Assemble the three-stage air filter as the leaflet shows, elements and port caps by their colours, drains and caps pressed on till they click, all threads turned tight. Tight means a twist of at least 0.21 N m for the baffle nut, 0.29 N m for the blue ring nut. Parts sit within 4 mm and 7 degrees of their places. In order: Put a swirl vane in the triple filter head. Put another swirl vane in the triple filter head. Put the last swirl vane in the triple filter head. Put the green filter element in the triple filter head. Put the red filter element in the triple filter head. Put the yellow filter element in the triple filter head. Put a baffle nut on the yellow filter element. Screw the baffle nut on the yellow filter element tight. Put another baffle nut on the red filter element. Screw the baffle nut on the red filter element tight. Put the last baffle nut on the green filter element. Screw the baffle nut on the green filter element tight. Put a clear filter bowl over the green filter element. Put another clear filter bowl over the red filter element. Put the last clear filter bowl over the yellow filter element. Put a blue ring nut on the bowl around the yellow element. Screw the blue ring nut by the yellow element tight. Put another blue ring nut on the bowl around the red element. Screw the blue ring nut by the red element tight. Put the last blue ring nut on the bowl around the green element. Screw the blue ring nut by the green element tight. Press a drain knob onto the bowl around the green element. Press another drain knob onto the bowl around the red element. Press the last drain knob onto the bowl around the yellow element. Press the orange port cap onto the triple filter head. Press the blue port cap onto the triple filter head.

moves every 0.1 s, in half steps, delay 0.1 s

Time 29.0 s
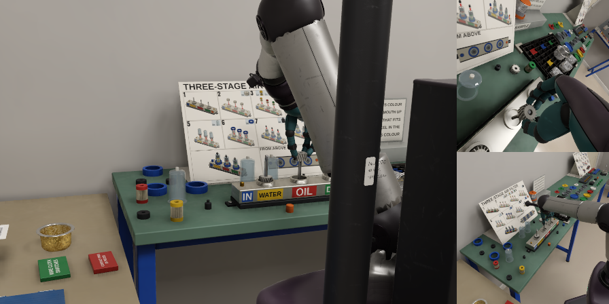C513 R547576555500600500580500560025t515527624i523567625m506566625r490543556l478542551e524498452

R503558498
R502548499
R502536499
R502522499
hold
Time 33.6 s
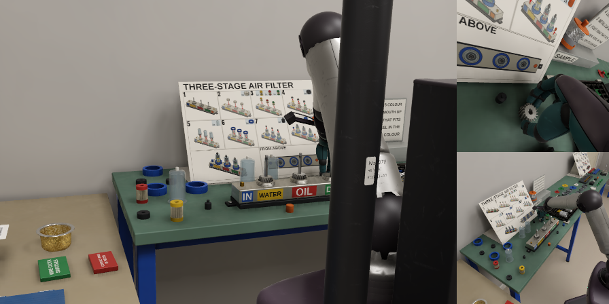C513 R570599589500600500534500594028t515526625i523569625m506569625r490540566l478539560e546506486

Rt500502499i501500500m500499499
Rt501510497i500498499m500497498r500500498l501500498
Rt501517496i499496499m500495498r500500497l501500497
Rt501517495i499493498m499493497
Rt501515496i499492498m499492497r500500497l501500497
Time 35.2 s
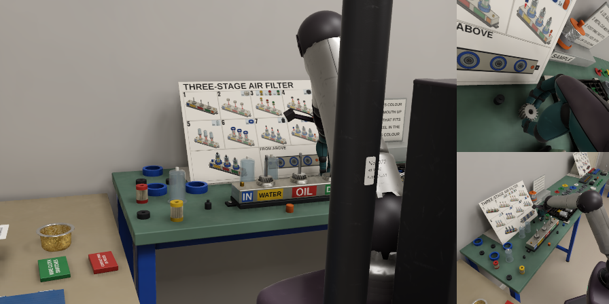C513 R570595588500600500536500593025t515528624i524568625m507568625r490540557l479540552e545505483

R500386454500478500500
R500374432500462500500
R500376409500450500500r500502499l500501499
R498384396500446500500
R495410395500444500500
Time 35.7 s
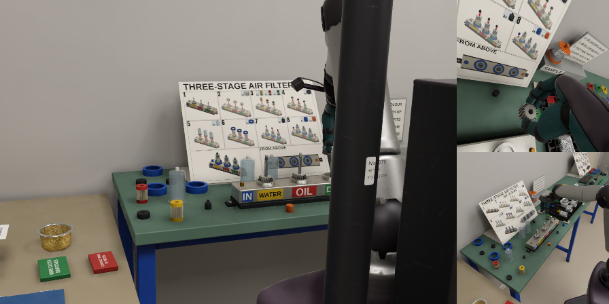C513 R570572575500600500513500599025t516528624i524568625m507568625r490542556l478542551e555493464

R495438405500446500500
R497478431500460500500
R499508456
R500518477
hold
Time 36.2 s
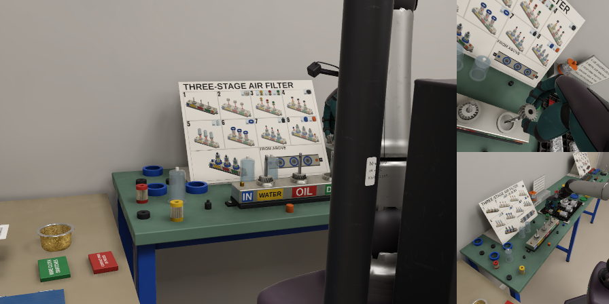C513 R569566562500600500488500599025t516528624i524568625m507568625r490543556l478542551e560490452

hold
hold
hold
R500508497
R499518496
R499524496
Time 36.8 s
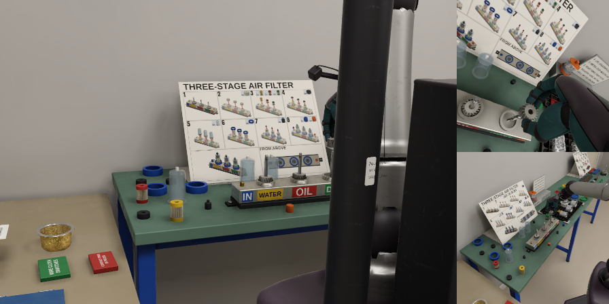C513 R569568562500600500488500599025t516528624i524568625m507568625r490543556l478542551e560490452

R499526496
R500530497
R500538497
R502550496
R503560498
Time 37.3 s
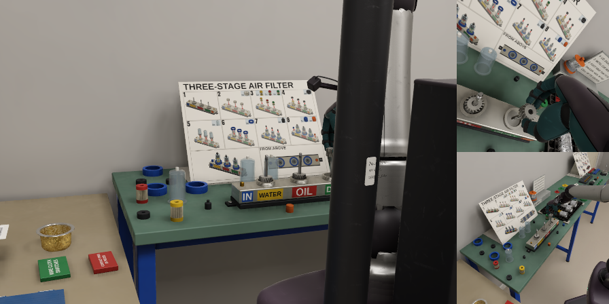C513 R569575561500600500488500599025t516528624i524568625m507568625r490543556l478542551e560490454

R503564498
R502560499
R500550497
R500538497
hold
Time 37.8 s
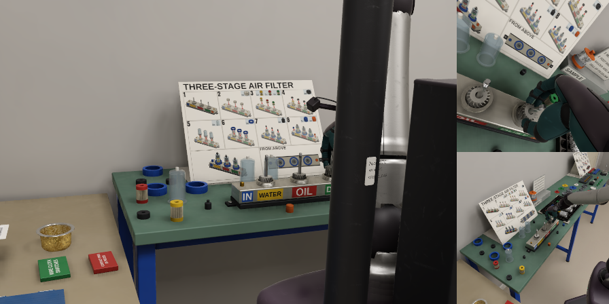C513 R569586561500600500488500599025t516528624i524568625m507568625r490543556l478542551e561491459

R502510499
hold
hold
hold
R500502497500496500500t500508498i499496499m500496499
R500500497500494500500t500501500i500501500m500500501
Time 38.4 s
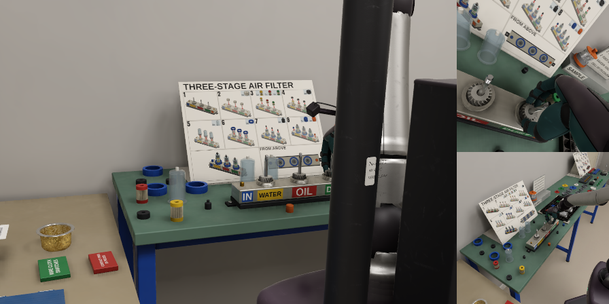C513 R569588561500600500487500599025t516528624i524568625m507568625r490543556l478542551e562491459

Rt500498500i500502500m500502500
Rt500496500i500504500m500505500
Rt500493500i500506500m500507500r500499502l500499501
Rt500493500i500507500m500507500r500497503l501498505
Rm500506500r500498506l500499504
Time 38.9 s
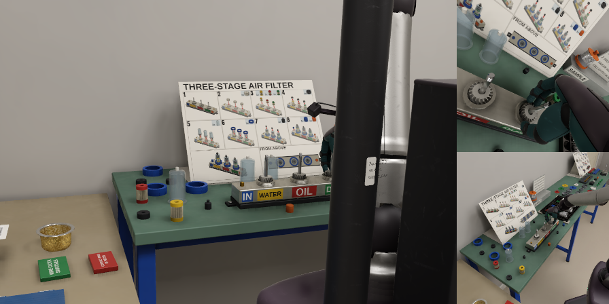C513 R569588561500600500485500599038t515521624i524574625m507574625r490541558l478541552e562491459

Rt500498500i500501500m500505500r500499504l501498504
R502498499i500499500m500501500r500500503l500499504
R503486500m500498500r500500502l501499504
R505472506500496500500i500499500m500497500r500500505l500500504
R519466528500484500500t500505499i500499500m500499500r500500503l500500502
